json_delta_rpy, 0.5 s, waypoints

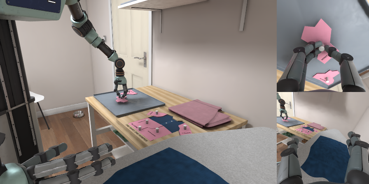R 427 -308 255, 42 90 -7, 87 -39 29, 126, tips 0 -75 146, 12 74 147, -12 74 147. L 171 605 44, 0 0 -100, -99 14 0, 4, tips 0 11 146, 12 -10 147, -12 -10 147. Base. Camera 606 -556 457, -24 92 -30, 97 25 -1

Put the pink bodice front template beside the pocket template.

{"right": {"position": {"x": -0.3, "y": 0.0, "z": 0.2}, "rotation": {"roll": 0.1, "pitch": 0.0, "yaw": 0.0}}, "left": {"position": {"x": 0.4, "y": -1.2, "z": 33.6}, "rotation": {"roll": -0.1, "pitch": 0.0, "yaw": 0.0}, "grip": 0.00, "thumb": {"thumb_x": 0.0, "thumb_y": -3.7, "thumb_z": -1.4}, "index": {"index_x": 0.0, "index_y": 1.3, "index_z": -0.6}, "middle": {"middle_x": 0.0, "middle_y": 4.4, "middle_z": -1.6}}}
